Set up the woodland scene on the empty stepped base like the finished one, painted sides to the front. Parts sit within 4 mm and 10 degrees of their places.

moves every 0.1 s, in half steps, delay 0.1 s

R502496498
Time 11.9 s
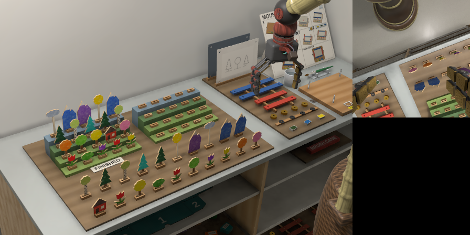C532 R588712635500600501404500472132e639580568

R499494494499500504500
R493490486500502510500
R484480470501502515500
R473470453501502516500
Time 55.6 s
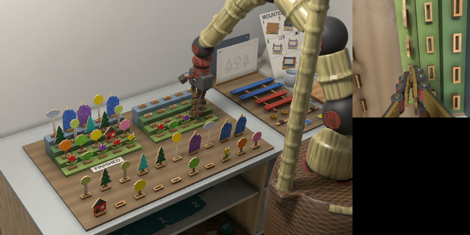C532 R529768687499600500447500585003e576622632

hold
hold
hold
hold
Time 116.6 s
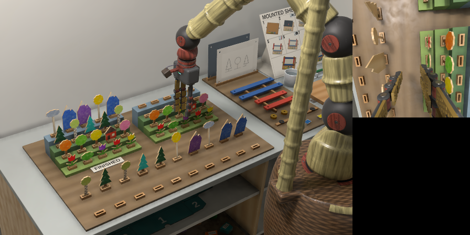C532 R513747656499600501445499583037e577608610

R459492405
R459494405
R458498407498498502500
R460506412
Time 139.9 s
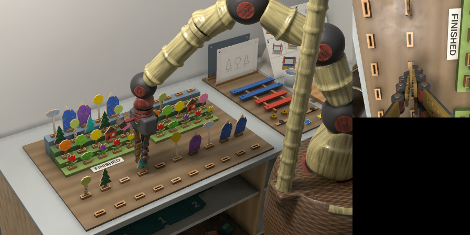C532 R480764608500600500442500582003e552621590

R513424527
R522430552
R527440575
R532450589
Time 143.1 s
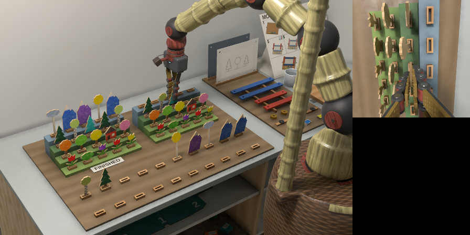C532 R506755696499600500443499582003e567627632

R502498498500510500500
hold
hold
R502498498500502500518
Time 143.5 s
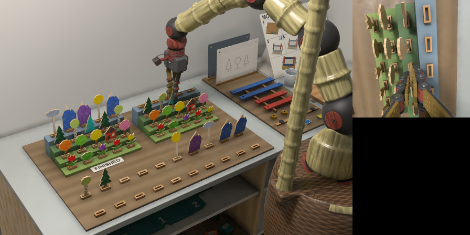C532 R506755695499600500447499585003e567627632

hold
hold
hold
hold
hold
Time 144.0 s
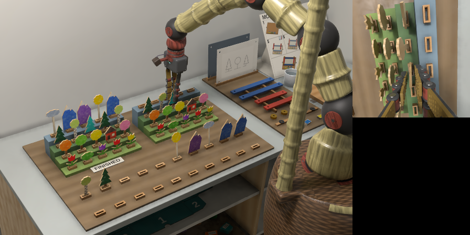C532 R505755696500600500447500585019e567627632

hold
hold
R502494498
R502486498
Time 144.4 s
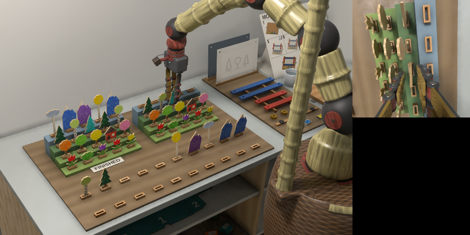C532 R506755695499600500448499585024e567627632

R502474498500498500500
R502456498
R502442498500496500513
R497440495
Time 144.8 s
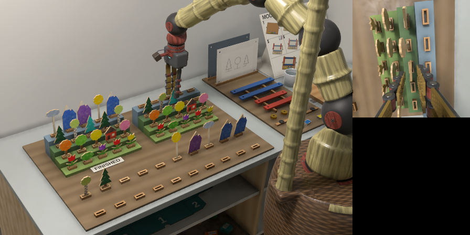C532 R506749695499600500447499585024e568625631

R490446492500498500500
R473458482500496500500
R459472471
R456488466500498500500
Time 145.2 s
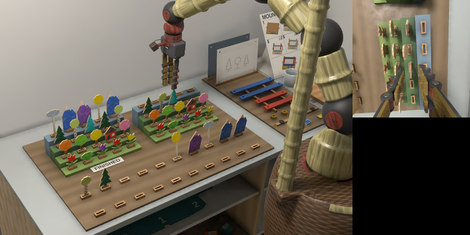C532 R501739693499600501444499583034e569621628

R464500468500498500500
R478504479500498500500
R490504490500498502500
R501502496500498502500
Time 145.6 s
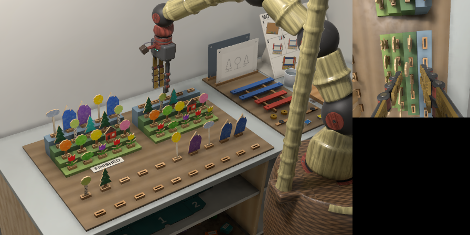C532 R494739687500600501443499582037e565622625

hold
R502496498
hold
hold
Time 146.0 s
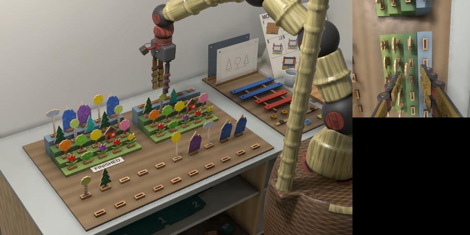C532 R494740687499600500443499582037e565622625

hold
R505508497
R505522497
R505534497
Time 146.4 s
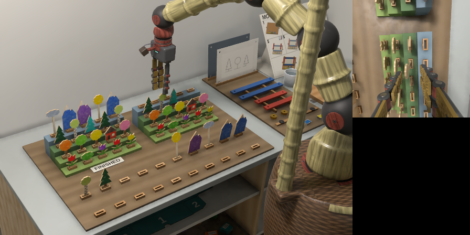C532 R494742687499600500443499582037e565623625

R502536498
R502528498500500500500
R502514498
R504502499500500500500
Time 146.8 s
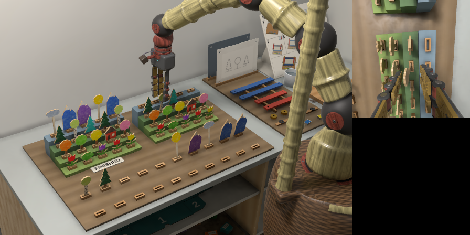C532 R494749687500600500443500582037e563626627

hold
hold
R502496498500500500463
hold
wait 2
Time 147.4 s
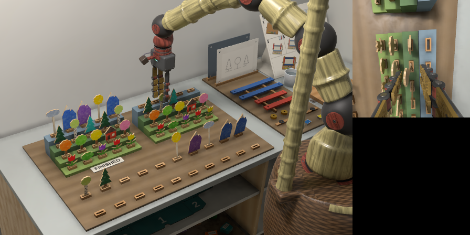C532 R494750687500600500443500582037e562627627

hold
hold
hold
hold
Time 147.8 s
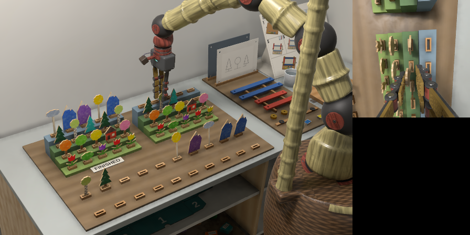C532 R494750687500600500443500582015e563627627

hold
hold
hold
R502496498500506500500
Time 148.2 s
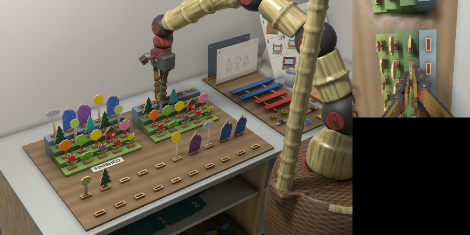C532 R494750687500600500443500582003e563627627

R502496498500512500500
hold
hold
R503496497500502500516
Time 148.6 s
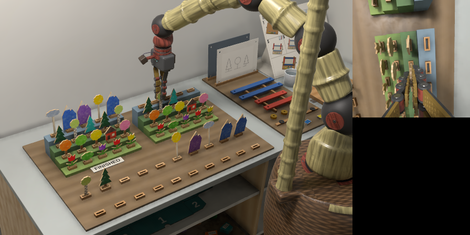C532 R494750687500600500447500585003e562627627

hold
hold
hold
R502496498
hold
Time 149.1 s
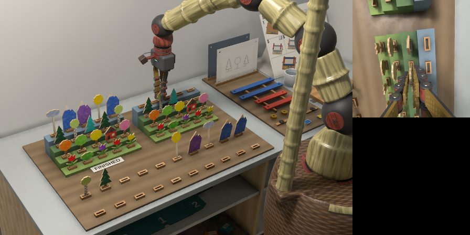C532 R494750687500600500447500585012e562627627

hold
hold
hold
R502488498
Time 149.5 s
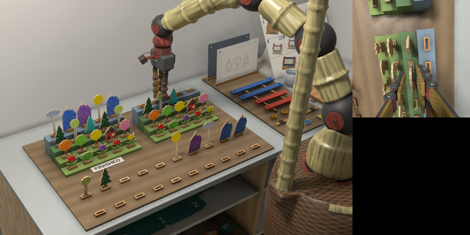C532 R494750687500600500447500585022e562627627

R502478498500500500515
R502464498
R505458497
R502462498
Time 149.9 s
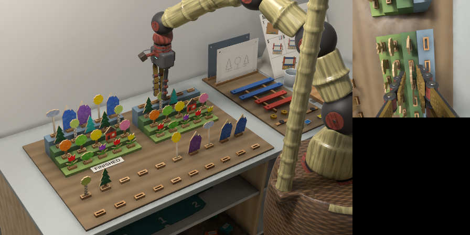C532 R494746687500600500447500585022e563625626

R502474498
R502486498
hold
hold
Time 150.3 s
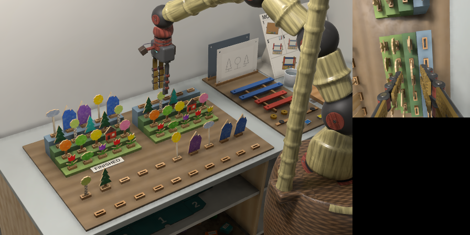C532 R494741687500600500447500585037e564623625

R498492489
R493488476
R483488454502498502500
R474490431
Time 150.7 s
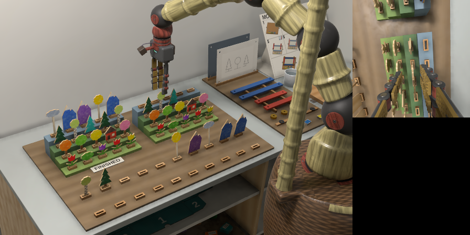C532 R493740685500600500448500585037e564622624

R467494415500498500500
R463502406
R461506406
R463510404
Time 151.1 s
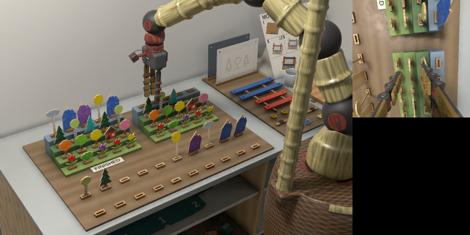C532 R485739668500600500446500584037e562619616

R463510404500498502500
R463510404
R463512404
R463514406498498500500
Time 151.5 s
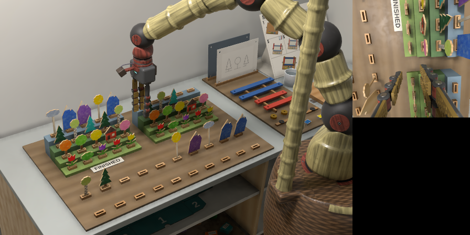C532 R476742647500600501446499584037e557619606

R463514406
R463512406
R463514404500498502500
R463514404
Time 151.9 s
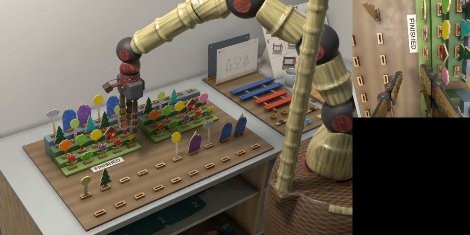C532 R467746627500600500445500583037e552621597

R463514404
R463514406
R466514409498498502500
R469514416
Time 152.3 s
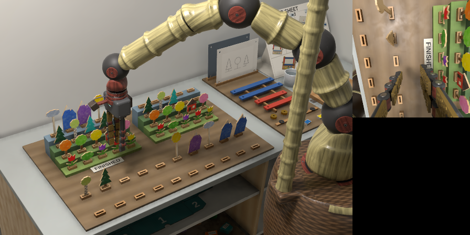C532 R458750606500600501444499583037e546624588

R472510429
R480510442500498500500
R488508463
R494506478
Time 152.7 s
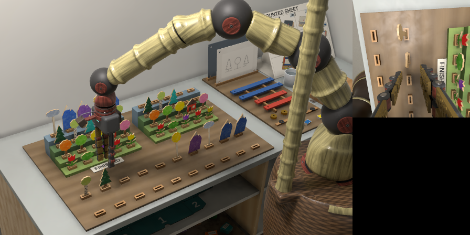C532 R452754590500600500443500582037e541629581

Re486506497
R503496497
hold
hold
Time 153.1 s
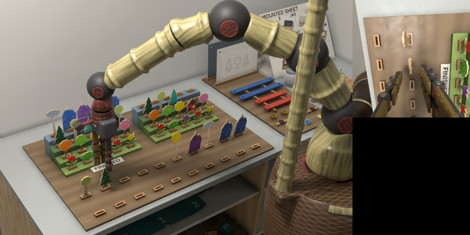C532 R451755588500600500443500582037e540629579

R500504498
R500516498
R502532498
R502542498
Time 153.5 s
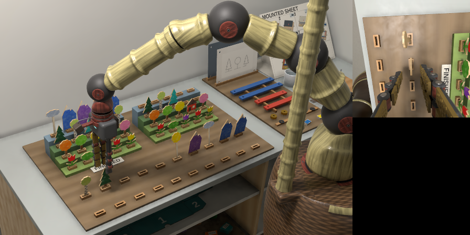C532 R450757587500600500443500582037e539631579

R504542499
R504534499500500502500
R502520500
R504512499
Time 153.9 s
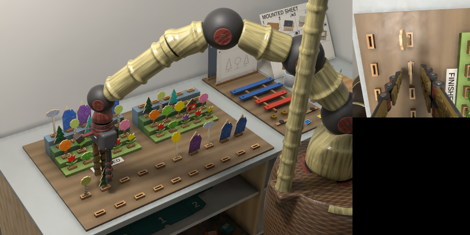C532 R450766587500600500443500582037e536635580

hold
hold
R502496498500500500463
hold
